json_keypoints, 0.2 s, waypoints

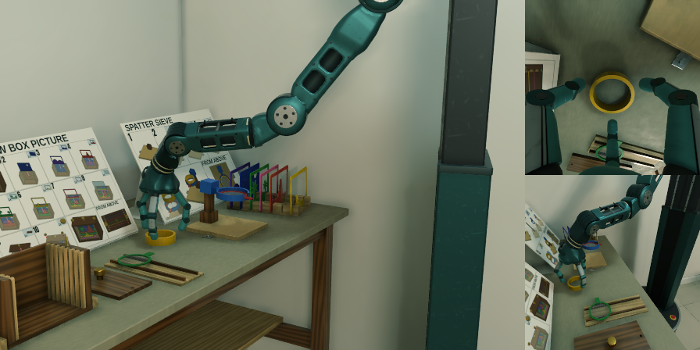R 596 32 37, 0 0 -100, -92 39 0, 90, tips 0 -54 153, 46 27 153, -46 26 153. Base. Camera -68 1559 536, 25 -94 -21, -97 -26 1
{"arm": {"points": [595.4, 32.1, 156.9, 646.0, 10.5, 37.0, 545.1, 53.8, 36.9], "thumb": [0.0, -53.6, 152.9], "index": [46.0, 26.6, 152.6], "middle": [-45.9, 26.5, 152.7]}, "base": [0.0, 0.0, 0.000]}

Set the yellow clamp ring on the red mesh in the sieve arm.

{"arm": {"points": [596.3, 32.5, 144.9, 646.0, 10.7, 24.6, 545.1, 54.8, 25.3], "thumb": [0.0, -54.0, 152.9], "index": [46.6, 26.3, 152.6], "middle": [-45.9, 26.5, 151.9]}, "base": [-0.4, 0.0, -0.001]}
